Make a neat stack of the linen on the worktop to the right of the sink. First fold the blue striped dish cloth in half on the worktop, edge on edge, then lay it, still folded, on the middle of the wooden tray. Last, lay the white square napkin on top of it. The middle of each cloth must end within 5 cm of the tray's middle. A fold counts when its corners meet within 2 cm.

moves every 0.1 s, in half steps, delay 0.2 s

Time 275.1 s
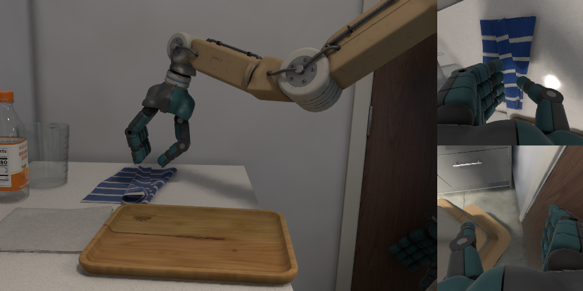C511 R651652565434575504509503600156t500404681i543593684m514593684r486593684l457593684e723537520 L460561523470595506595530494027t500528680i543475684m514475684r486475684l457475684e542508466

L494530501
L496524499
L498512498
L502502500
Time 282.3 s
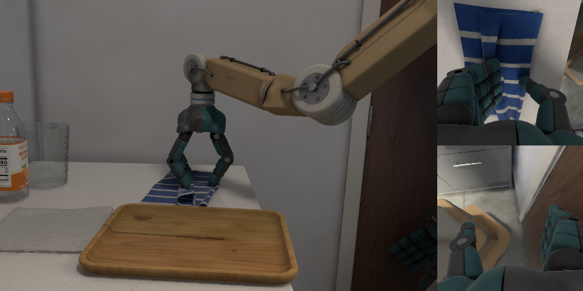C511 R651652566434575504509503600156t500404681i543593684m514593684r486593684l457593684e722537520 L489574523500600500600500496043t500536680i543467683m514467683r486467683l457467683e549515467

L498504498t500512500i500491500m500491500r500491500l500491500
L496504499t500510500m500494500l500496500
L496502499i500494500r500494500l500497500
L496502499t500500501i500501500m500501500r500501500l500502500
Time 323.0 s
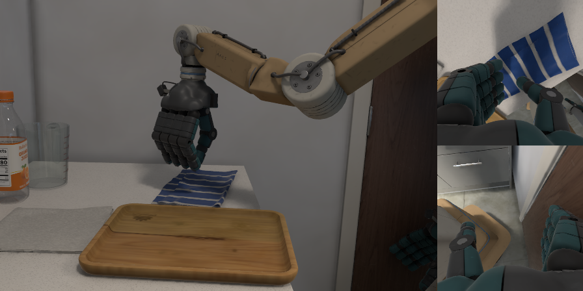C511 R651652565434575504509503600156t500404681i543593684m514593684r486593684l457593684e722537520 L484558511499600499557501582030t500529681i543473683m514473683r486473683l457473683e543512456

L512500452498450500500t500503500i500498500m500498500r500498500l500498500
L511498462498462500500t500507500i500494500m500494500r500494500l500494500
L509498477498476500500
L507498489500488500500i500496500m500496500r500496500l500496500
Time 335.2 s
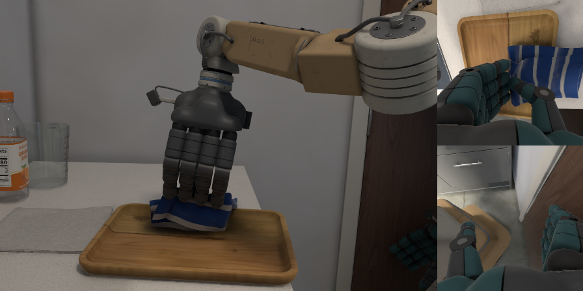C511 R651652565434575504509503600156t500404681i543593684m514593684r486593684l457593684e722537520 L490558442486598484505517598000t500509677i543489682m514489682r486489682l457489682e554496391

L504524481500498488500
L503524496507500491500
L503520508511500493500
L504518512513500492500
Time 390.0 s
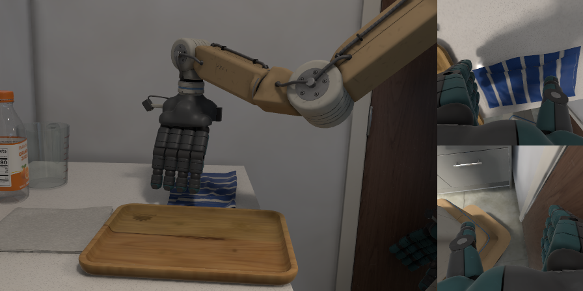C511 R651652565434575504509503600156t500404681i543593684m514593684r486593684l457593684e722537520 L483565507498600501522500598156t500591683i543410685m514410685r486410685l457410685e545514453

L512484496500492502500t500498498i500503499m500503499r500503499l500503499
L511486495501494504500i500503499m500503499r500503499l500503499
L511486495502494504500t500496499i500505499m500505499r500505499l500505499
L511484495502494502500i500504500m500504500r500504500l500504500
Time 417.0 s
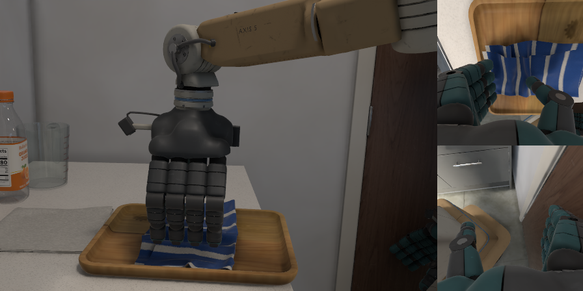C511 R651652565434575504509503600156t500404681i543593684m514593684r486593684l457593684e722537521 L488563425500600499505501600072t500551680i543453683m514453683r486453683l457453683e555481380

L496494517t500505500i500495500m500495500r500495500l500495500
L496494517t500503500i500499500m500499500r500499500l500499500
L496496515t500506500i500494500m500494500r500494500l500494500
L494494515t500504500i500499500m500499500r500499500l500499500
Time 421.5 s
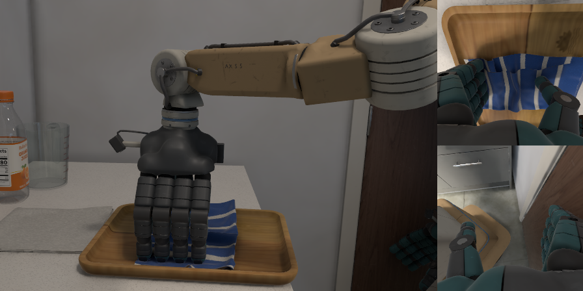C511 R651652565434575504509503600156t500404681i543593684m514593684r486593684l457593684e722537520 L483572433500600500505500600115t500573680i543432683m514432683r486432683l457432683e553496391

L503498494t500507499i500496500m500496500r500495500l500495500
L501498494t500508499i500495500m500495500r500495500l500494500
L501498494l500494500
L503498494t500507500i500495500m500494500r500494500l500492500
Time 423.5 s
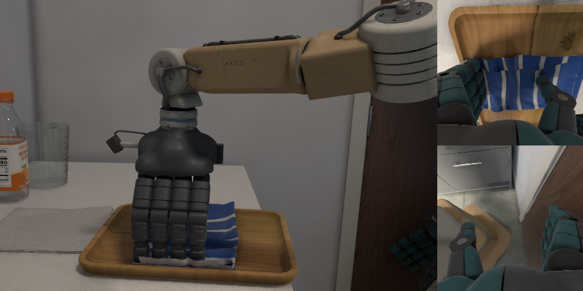C511 R651652565434575504509503600156t500404681i543593684m514593684r486593684l457593684e722537520 L483571430500600500505500600124t500575683i543425684m514425684r486425684l457425684e553493388

L502452516501500504500
L502472512t500507499
Li500498500m500498500r500498500l500498500
L502498500500500500500
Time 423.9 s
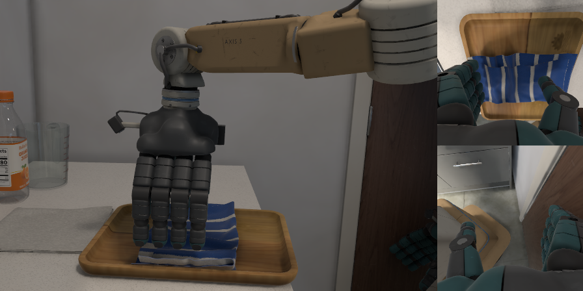C511 R651652565434575504509503600156t500404681i543593684m514593684r486593684l457593684e722537521 L482562432498600499505501600136t500581681i543420683m514420683r486420683l457420683e552487386

L502496500
hold
L502492504
L501484510
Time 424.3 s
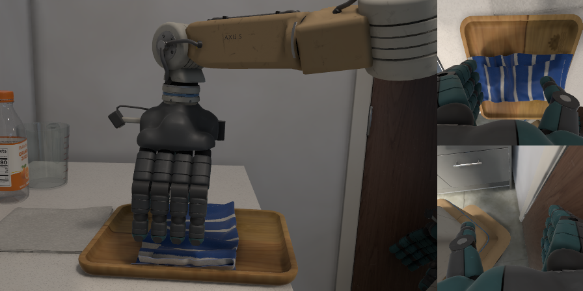C511 R651652565434575504509503600156t500404681i543593684m514593684r486593684l457593684e722537520 L482562432498600499505501600140t500584681i543419683m514419683r486419683l457419683e552487386

L500478516
L500476516
L500480512
hold
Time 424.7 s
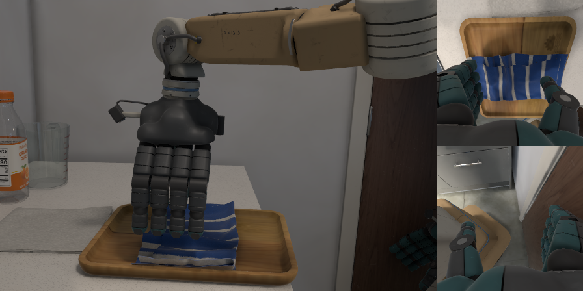C511 R651652565434575504509503600156t500404681i543593684m514593684r486593684l457593684e722537520 L482559434498600499505501600140t500584681i543419683m514419683r486419683l457419683e550487388

hold
hold
hold
L500498500500506502500t500499500
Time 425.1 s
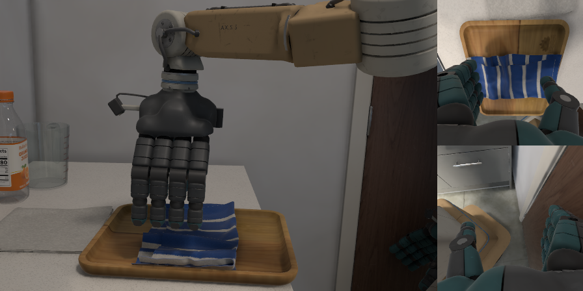C511 R651652565434575504509503600156t500404681i543593684m514593684r486593684l457593684e722537520 L481558435498600499505501600140t500584681i543419683m514419683r486419683l457419683e550487388

L496500501501514506500t500496501i500502501m500502501r500502501l500502501
L494504499503522508500t500499500i500501500m500501500r500501500l500501500
L489506495503528510500t500493502i500503501m500503501r500503501l500503501
L487508496504530512500t500499500i500501500m500501500r500501500l500501500
L489508495502532512500t500497500i500504500m500504500r500504500l500504500
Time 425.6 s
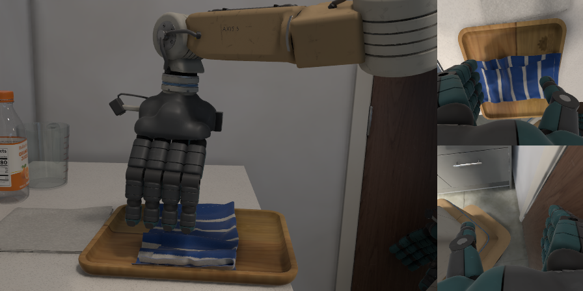C511 R651652565434575504509503600156t500404681i543593684m514593684r486593684l457593684e722537520 L480559435494600501518500598137t500582681i543420684m514420684r486420684l457420684e551486387

L490508497502532512500
L488506498500530512500t500498499i500503499m500503499r500503499l500503499
L487506496500528512500t500498499i500503499m500503499r500503499l500503499
L489506495500528514500t500497499i500504500m500504500r500504500l500504500
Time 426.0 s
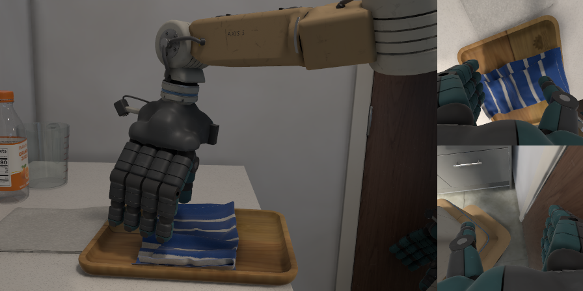C511 R651652565434575504509503600156t500404681i543593684m514593684r486593684l457593684e722537520 L476562434486599505542501591130t500579681i543424684m514424684r486424684l457424684e553486385

L492506497499522510500t500499500i500501500m500501500r500501500l500501500
L496502499501514506500t500494501i500503501m500503501r500503501l500503501
L498498500501506504500t500499500i500502500m500502500r500502500l500502500
Lt500496500
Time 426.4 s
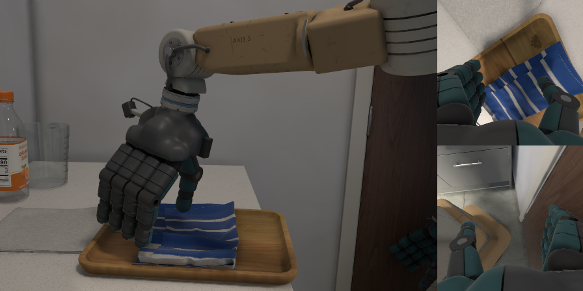C511 R651652565434575504509503600156t500404681i543593684m514593684r486593684l457593684e722537520 L473564434480598508558505581124t500577681i543426684m514426684r486426684l457426684e554486383

Lt500491501i500504500m500504500r500504500l500504500
Lt500500499i500499500m500499500r500499500l500499500
Li500499500m500499500r500499500l500499500
L504504499t500504499
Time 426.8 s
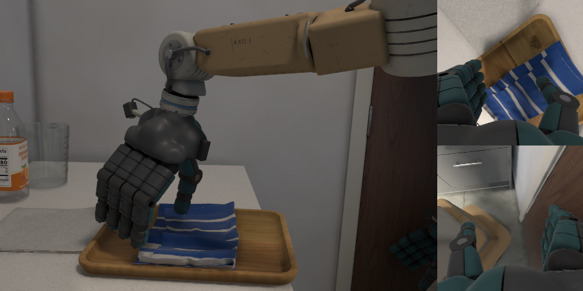C511 R651652565434575504509503600156t500404681i543593684m514593684r486593684l457593684e722537521 L473564434479597508559506581116t500572681i543430684m514430684r486430684l457430684e555486383

L504512499
L504514501
L502510500
hold
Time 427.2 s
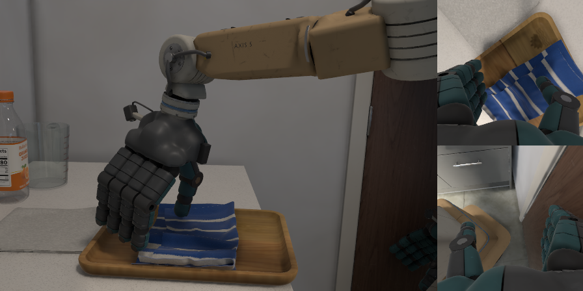C511 R651652565434575504509503600156t500404681i543593684m514593684r486593684l457593684e722537520 L473566434479597509559506581120t500574680i543429684m514429684r486429684l457429684e555489384

hold
L504496501
hold
hold
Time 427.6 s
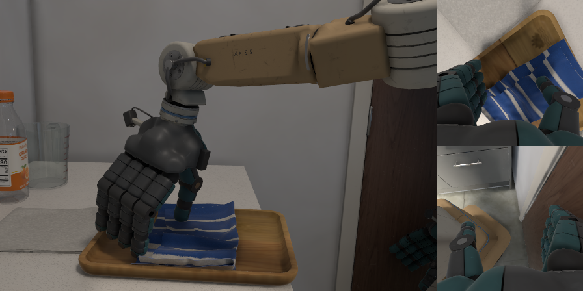C511 R651652565434575504509503600156t500404681i543593684m514593684r486593684l457593684e722537520 L473568434479597508559506581120t500574680i543428684m514428684r486428684l457428684e555489384

L502500500
L502504500
L504508499
L504508499
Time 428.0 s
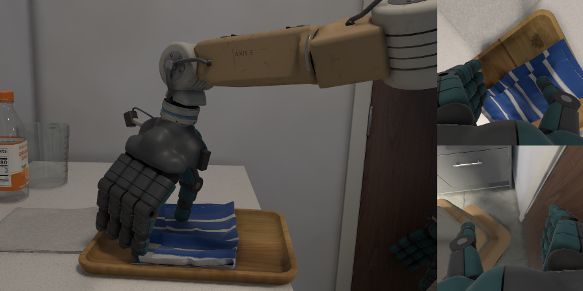C511 R651652565434575504509503600156t500404681i543593684m514593684r486593684l457593684e722537520 L473569434479597508559506581120t500574680i543428684m514428684r486428684l457428684e555490385

L504506499
L502506502
L504506501
L504496499
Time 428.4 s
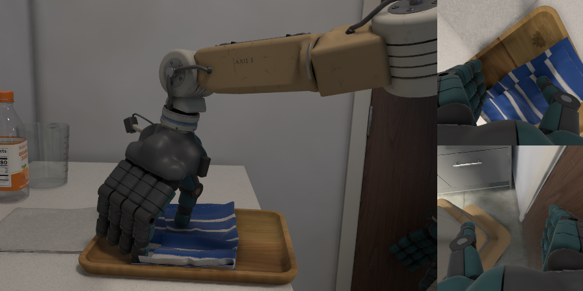C511 R651652565434575504509503600156t500404681i543593684m514593684r486593684l457593684e722537520 L473571434479597508559506581120t500574680i543428684m514428684r486428684l457428684e556492385

hold
hold
hold
hold
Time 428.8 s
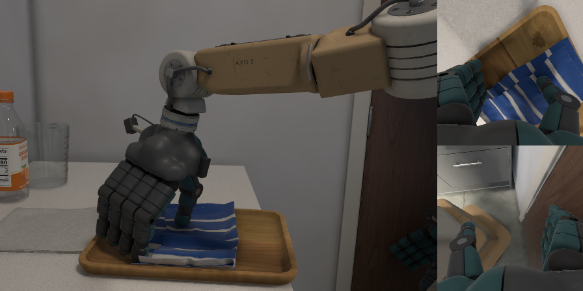C511 R651652565434575504509503600156t500404681i543593684m514593684r486593684l457593684e722537520 L473571434479597508559506581121t500575680i543428684m514428684r486428684l457428684e556492385

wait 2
L502498500t500501500
Lt500503500i500498500m500498500r500498500l500498500
L502498502500498500500t500504500l500497500
L502500504500496500500i500498500m500498500r500498500
L503498506500496500500t500506500i500496500m500496500r500496500l500495500
L503498506500496502500i500498500m500498500r500498500l500495499
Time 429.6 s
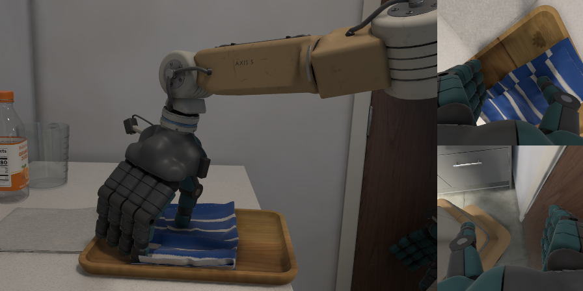C511 R651652565434575504509503600156t500404681i543593684m514593684r486593684l457593684e722537520 L473571434479597508558506581124t500577680i543427684m514427684r486427684l457427684e556493386

L503500506502496502500t500507500i500496500m500496500r500496500l500493499
L505498505502496500500l500494499
L505498505500496500500t500507500i500495500m500495500r500495500l500491499
L503500506500496500500t500503500i500497500m500497500r500497500l500492499
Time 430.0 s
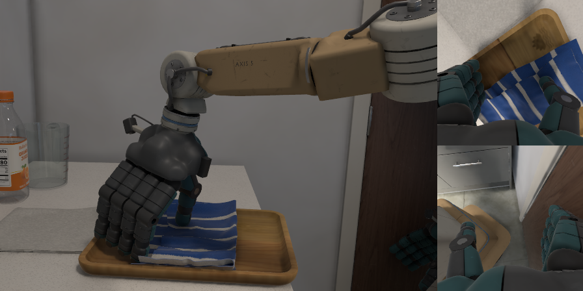C511 R651652565434575504509503600156t500404681i543593684m514593684r486593684l457593684e722537520 L473571435478597508556505583135t500583680i543422684m514422684r486422684l457422684e556493386

L503500506502496500500t500505500i500496500m500496500r500496500l500490499
L503498506502496500500i500497500m500497500r500497500l500491499
Lt500506499i500496500m500496500r500496500l500489498
L502500504500498502500
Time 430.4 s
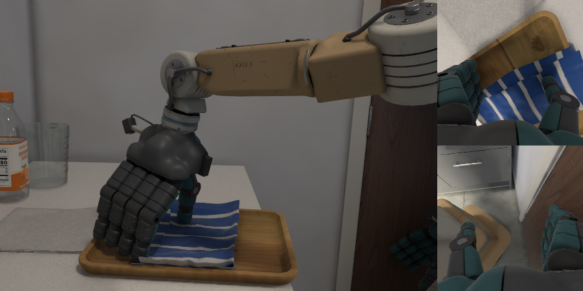C511 R651652565434575504509503600156t500404681i543593684m514593684r486593684l457593684e722537520 L473571436479597508553505585146t500588680i543416683m514416683r486416683l457416683e555494387

L502498504500498502500t500503500l500492499
hold
Lt500500501
Ll500497500
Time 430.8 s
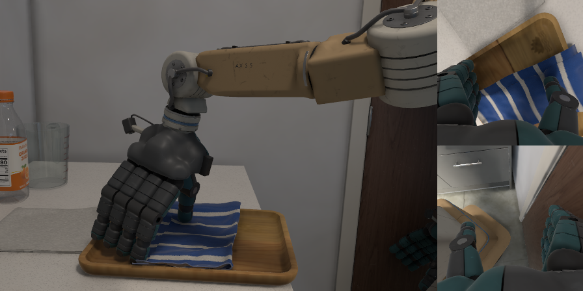C511 R651652565434575504509503600156t500404681i543593684m514593684r486593684l457593684e722537520 L473571437478597507552505585155t500593680i543412683m514412683r486412683l457412683e556495387

Lt500495502i500503501m500503501r500503501l500502501
Lt500490503i500505501m500505501r500505501l500505501
Lt500485504i500507502m500507502r500507502l500507502
hold
Lt500490502
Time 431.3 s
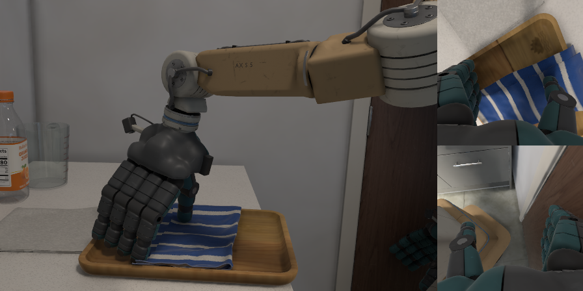C511 R651652565434575504509503600156t500404681i543593684m514593684r486593684l457593684e722537520 L473571437478597508552505585147t500588682i543415684m514415684r486415684l457415684e555495387

Lt500496501i500501500m500501500r500501500l500501500
Lt500500499
Lt500502499
Lt500503499
L504502499i500499499m500499499r500499499l500499499
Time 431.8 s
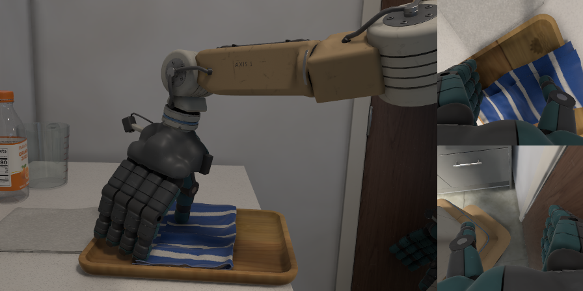C511 R651652565434575504509503600156t500404681i543593684m514593684r486593684l457593684e722537520 L473571437478597507552505585140t500584682i543417684m514417684r486417684l457417684e555495387

Lt500503499
Lt500503499
L504502499500500500500
L504496499t500502499
L504482499
L500466502
L493450509498504502500t500501499
L486446516498508500500
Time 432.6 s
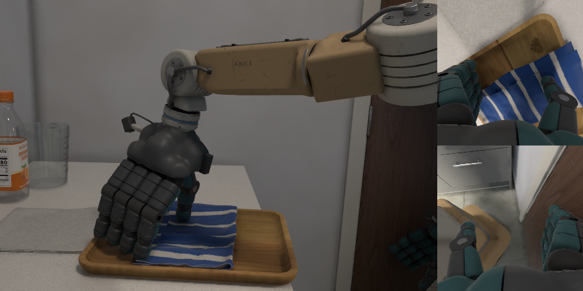C511 R651652565434575504509503600156t500404681i543593684m514593684r486593684l457593684e722537520 L473569437479597507552505586144t500586681i543417684m514417684r486417684l457417684e555492386

L482456520498510500500t500497500i500502500m500502500r500502500l500502500
L478466521498510500500t500498500i500503500m500503500r500503500l500503500
L479470523498512500500t500495502i500502501m500502501r500502501l500502501
L482470520498510502500t500501500i500501500m500501500r500501500l500501500
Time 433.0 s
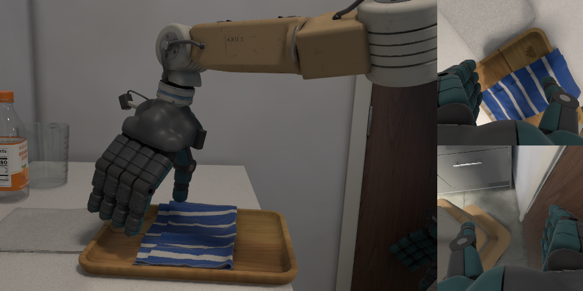C511 R651652565434575504509503600156t500404681i543593684m514593684r486593684l457593684e722537521 L469560441479597507557506582142t500585681i543418684m514418684r486418684l457418684e550489389

L490476515498508502500t500499500
L493484509t500491502i500504501m500504501r500504501l500504501
Lt500480504i500508502m500508502r500508502l500508502
Lt500475503i500510502m500510502r500510502l500510502
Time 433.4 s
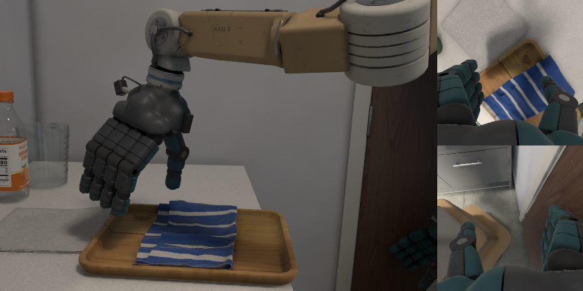C511 R651652565434575504509503600156t500404681i543593684m514593684r486593684l457593684e722537520 L465555445479597508562507578138t500584681i543420684m514420684r486420684l457420684e547490393

Lt500504498i500499499m500499499r500499499l500499499
Lt500512496i500495498m500495498r500495498l500495498
L510494501498504500500t500514496i500495498m500495498r500495498l500495498
L531496504496514499500
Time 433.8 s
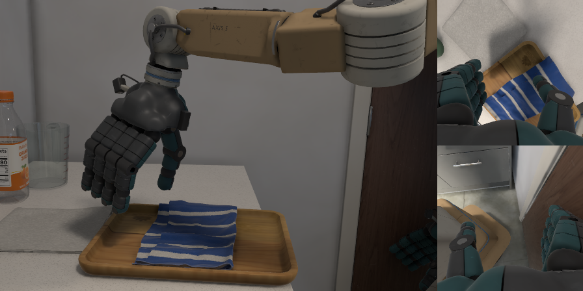C511 R651652565434575504509503600156t500404681i543593684m514593684r486593684l457593684e722537520 L465555445479597508562508578119t500570684i543425685m514425685r486425685l457425685e547490393

L555498507493526495500t500503499i500499500m500499500r500499500l500499500
L582500512491538491500i500501500m500501500r500501500l500501500
L601502515491548489500i500501500m500501500r500501500l500501500
L609502514493552489500t500496500i500502500m500502500r500502500l500502500
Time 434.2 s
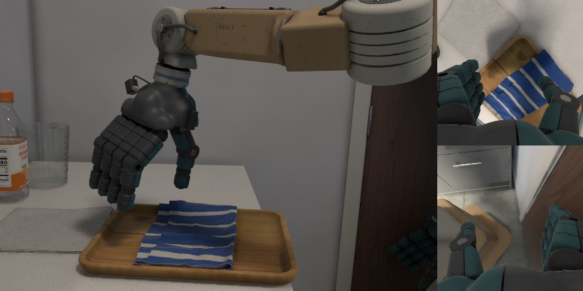C511 R651652565434575504509503600156t500404681i543593684m514593684r486593684l457593684e722537520 L473555446482598507573509568133t500580681i543421684m514421684r486421684l457421684e550488389

L609502516492552487500t500498500i500503500m500503500r500503500l500503500
L607502517494552487500t500495501i500502500m500502500r500502500l500502500
L609504516496552486500t500501500i500501500m500501500r500501500l500501500
L607504515496552486500t500498500i500501500m500501500r500501500l500501500
